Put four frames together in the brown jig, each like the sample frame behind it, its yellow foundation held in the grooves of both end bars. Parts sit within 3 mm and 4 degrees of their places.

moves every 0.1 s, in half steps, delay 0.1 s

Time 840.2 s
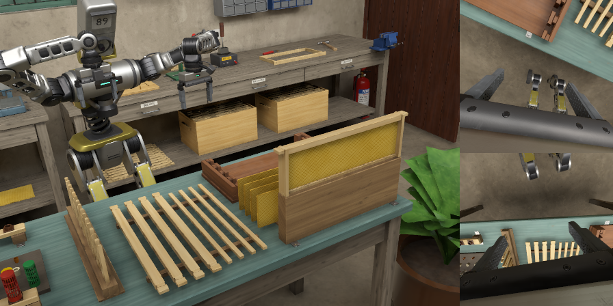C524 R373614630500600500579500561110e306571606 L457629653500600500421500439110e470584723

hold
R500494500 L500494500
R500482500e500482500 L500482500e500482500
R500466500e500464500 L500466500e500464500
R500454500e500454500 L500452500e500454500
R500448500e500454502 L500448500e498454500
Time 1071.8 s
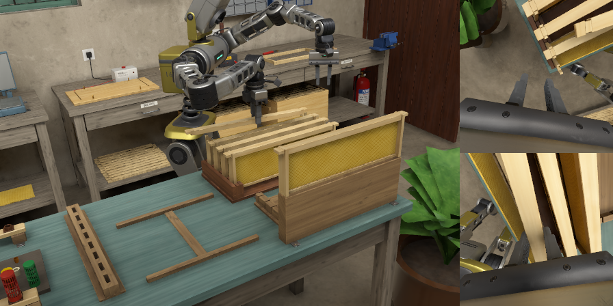C524 R515645641500600500540500408025e479597582 L581624673500600500402500521031e546561736

R539512594500490498500
R523522563
R508528530502498500500
R502520508
hold
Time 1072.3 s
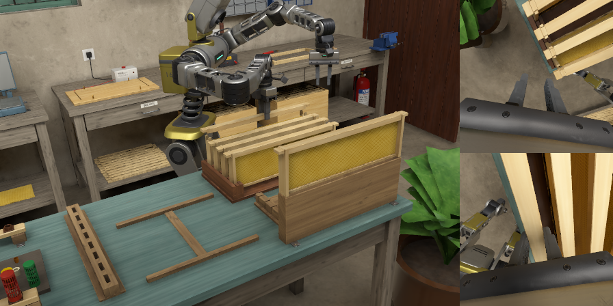C524 R522650658500600500547500412025e495599591 L581624673500600500402500521031e546562736

hold
R500500500
hold
R500504500
R500508500
R500512500
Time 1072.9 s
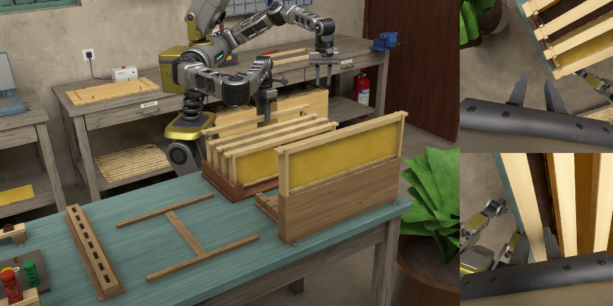C524 R522651658500600500547500412025e495600591 L581624674500600500402500521031e546562736

R500514500
R500516500
R500518500
R500518498
R500516498
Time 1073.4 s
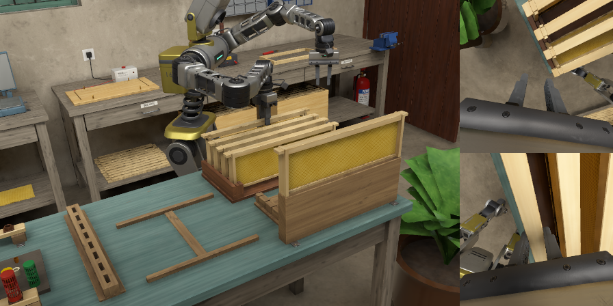C524 R522656658500600500547500412025e494602591 L581624674500600500402500521031e546562736

R498510500
hold
hold
R500504500500500500519
hold
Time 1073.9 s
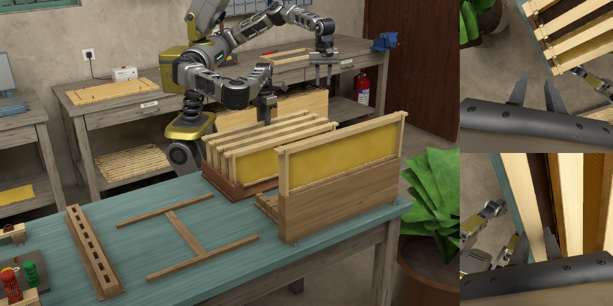C524 R522657658501600500547500412026e494603591 L581624674500600500402500521031e546562736

hold
hold
R500496500
R500476502
R498452504500500500511
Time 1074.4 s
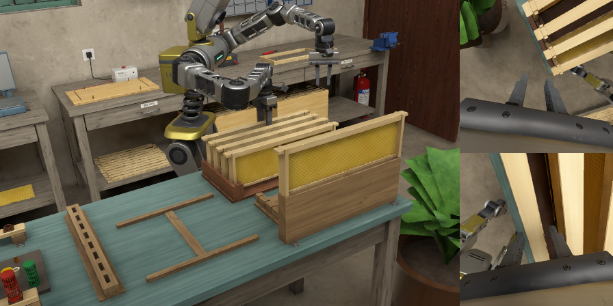C524 R522656658501600500547500412044e494602591 L581624673500600500402499521031e546562736

R493432512
R489418519500500502522
R487414523
R489420525500500500526
R491442520
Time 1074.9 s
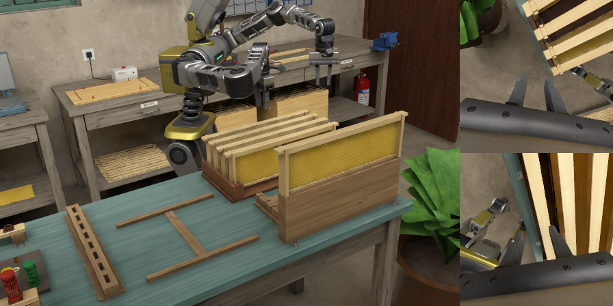C524 R519635663500600500547500412070e499591594 L581624674500600500402500521031e546562736

R493464512
R496482504
hold
R500500500
hold
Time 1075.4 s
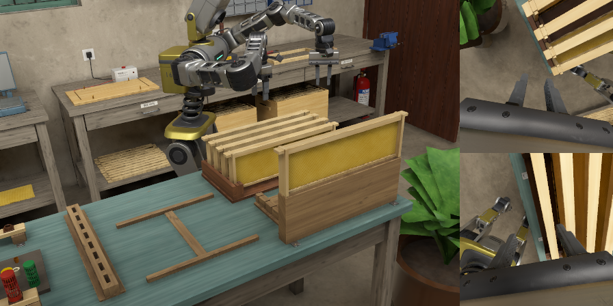C524 R518630665500600500547500412070e500588596 L581624673500600500402500521031e546562736

hold
hold
hold
hold
hold
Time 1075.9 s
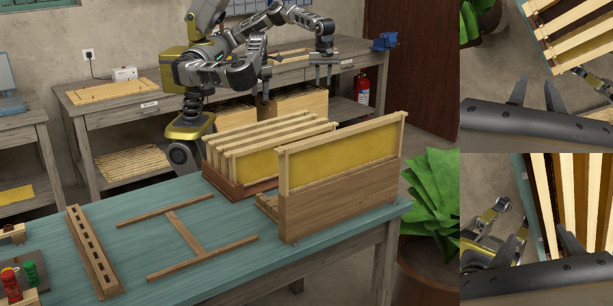C524 R518630665500600500547500412070e500589596 L581624673500600500402500521031e546562736

hold
hold
hold
hold
hold
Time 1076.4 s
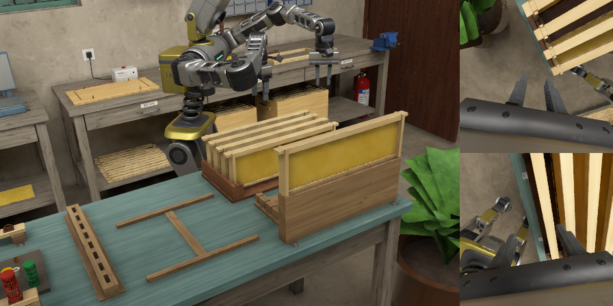C524 R518630665500600500547500412070e500589596 L581624673500600500402500521031e546562736

done
